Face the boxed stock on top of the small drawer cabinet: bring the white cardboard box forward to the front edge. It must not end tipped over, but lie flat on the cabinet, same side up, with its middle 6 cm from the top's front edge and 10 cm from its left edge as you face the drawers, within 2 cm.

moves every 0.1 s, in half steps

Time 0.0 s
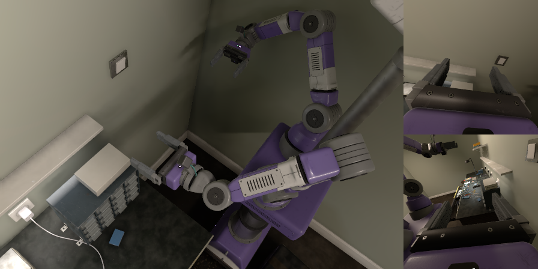C556 R552727475445511417418511556094e625670486 L489687360418513556557500583094e603646340

R500500500500500500460
R487508490502502499460
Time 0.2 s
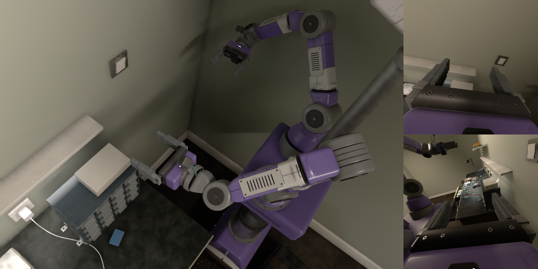C556 R552727475445511417418511556094e625670486 L489687360418513556556500583094e603646340

R466520478503506497460
R442532462507510495500
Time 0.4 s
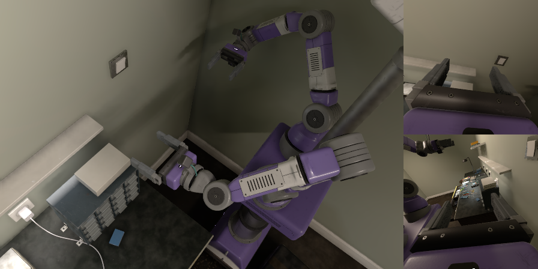C556 R547730471443513419420511558083e624671485 L489687360418513556556500583094e603646340

R423542453508514494460
R416548448509516491460
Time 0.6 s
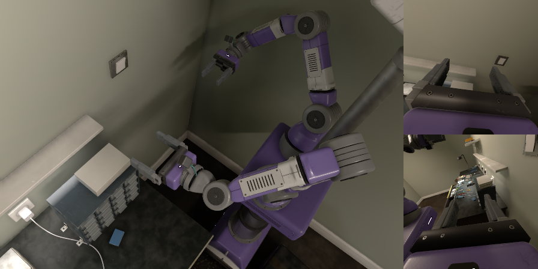C556 R538735466439517423423511563054e620671485 L489687360418513556556500583094e603646340

R414552448509518491460
R415552450509518491460
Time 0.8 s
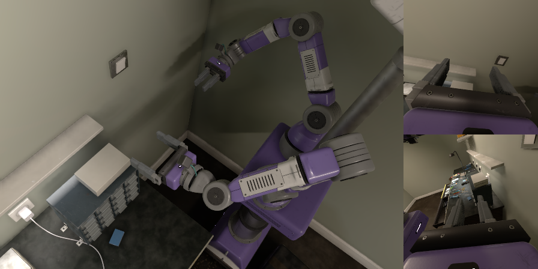C556 R528741460435522427428511568025e615672483 L489687360418513556556500583094e603646341

R415552450509518491467
R415552450510518493500
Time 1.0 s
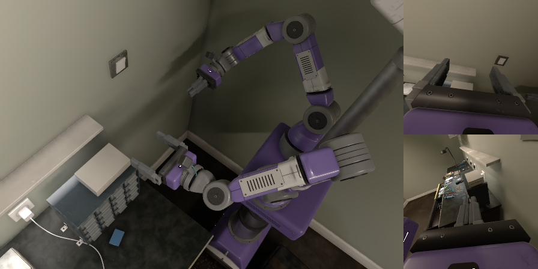C556 R519746454431526432432511573000e609674482 L489687360418513556556500583094e603646341

R415552450510516493500
R415550450509516491500
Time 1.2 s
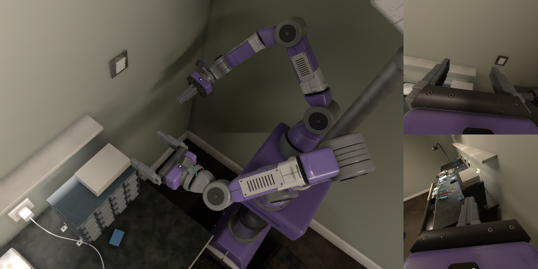C556 R510752448428531437437510577000e603677481 L489687360418513556556500583094e603646341

R415550450509518491500
R415550450510518493500
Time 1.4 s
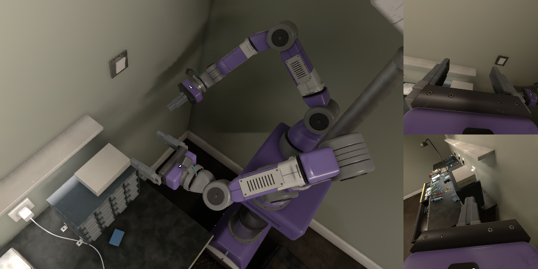C556 R500758443425535443442509581000e596681478 L489687360418513556556500583094e603646340

R416550450510518493500e435532461
R416548448509518491500
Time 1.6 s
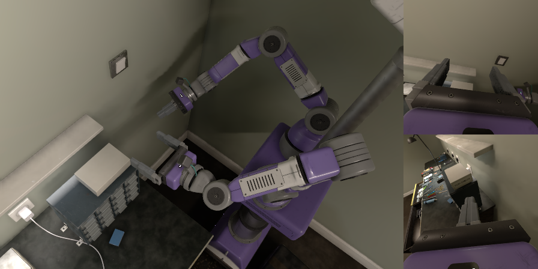C556 R491763437423539449448508585000e589685474 L489687360418513556556500583094e603646340

R416546448509518491500
R415544446510518493500
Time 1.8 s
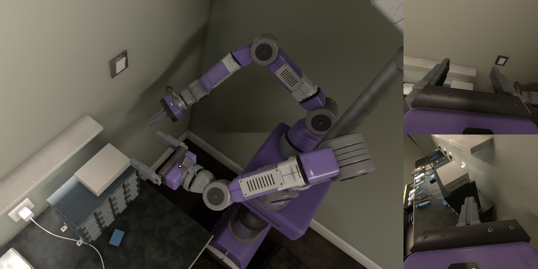C556 R482768431421543455453506588000e582689468 L489687360418513556556500583094e603646340

R416540443510518493500
R421536445510516493500
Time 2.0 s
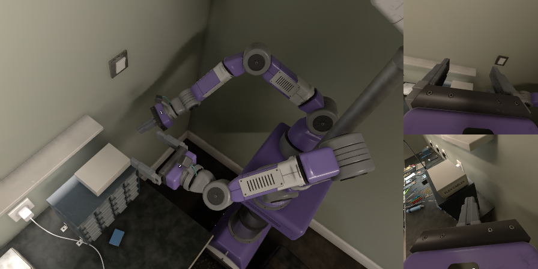C556 R473773424420547462459504591000e575693460 L489687360418513556556500583094e603646340

R429530448508514494500
R440520452507514495500
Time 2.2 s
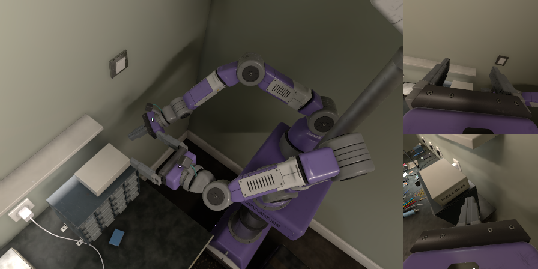C556 R466776418420550467463503593000e570698451 L489687360418513556556500583094e603646340

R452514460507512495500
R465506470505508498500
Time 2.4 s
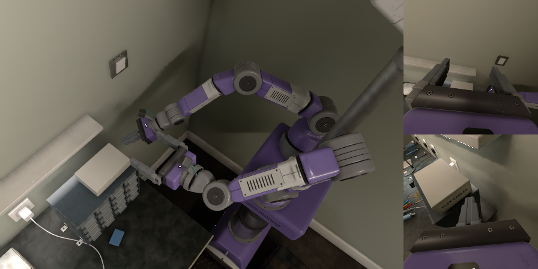C556 R461778414420552471467501594000e567700444 L489687360418513556556500583094e603646340

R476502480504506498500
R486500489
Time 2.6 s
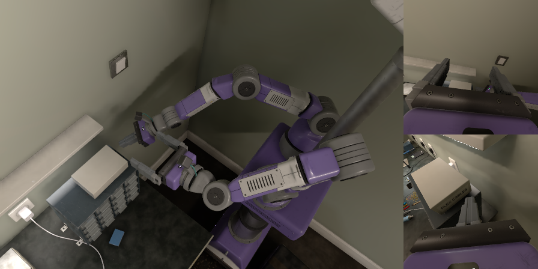C556 R459778412419553473468500595000e566702439 L489687360418513556556500583094e603646340

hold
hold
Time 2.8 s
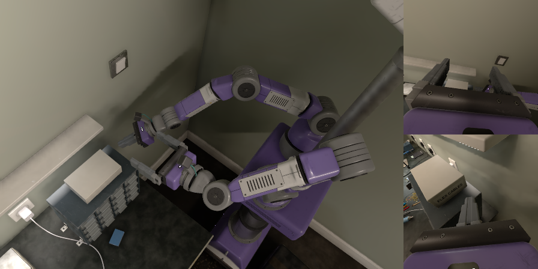C556 R459778412419553473469500595000e566702438 L489687360418513556556500583094e603646340

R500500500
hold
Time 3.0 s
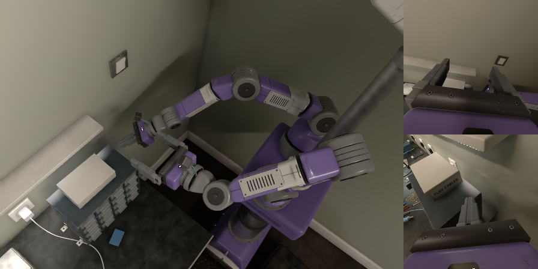C556 R459778411419553473469500595000e566702438 L489687360418513556556500583094e603646340

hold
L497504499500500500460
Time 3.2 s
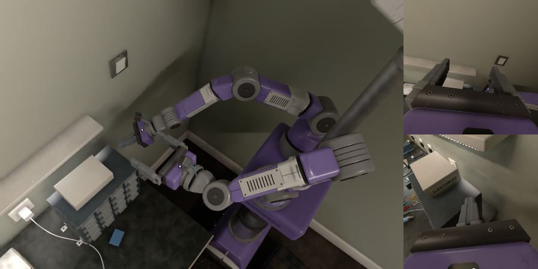C556 R459778411419553473469500595000e566702438 L489687360418513556557500583094e603646340

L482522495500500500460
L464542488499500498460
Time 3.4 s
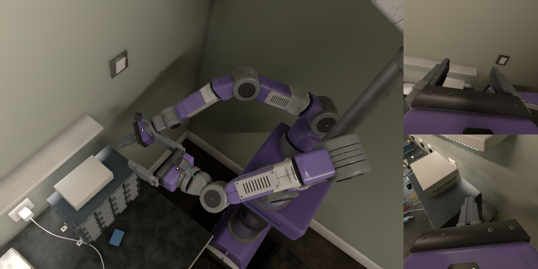C556 R459777412419553473469500595000e566702438 L486690360418513556556500583094e600646340

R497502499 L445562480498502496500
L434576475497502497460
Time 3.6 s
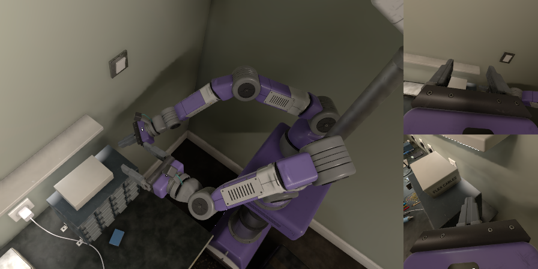C556 R459778411419553473469500595000e566702438 L480698357419515557557500582070e591646337

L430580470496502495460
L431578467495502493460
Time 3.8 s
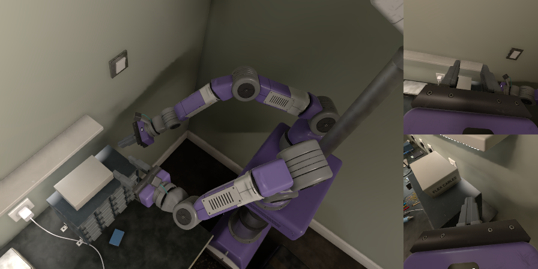C556 R459778411419553473469500595000e566702438 L472706353420517557558500581041e578648334

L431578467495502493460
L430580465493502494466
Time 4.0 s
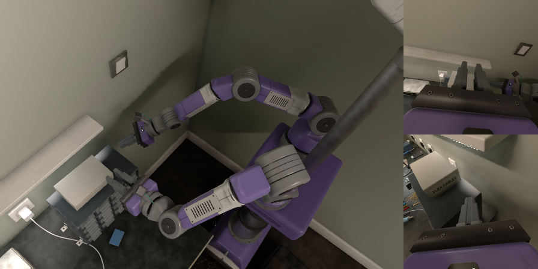C556 R459778411419553473469500595000e566702438 L464715350421520558559501581012e566652332

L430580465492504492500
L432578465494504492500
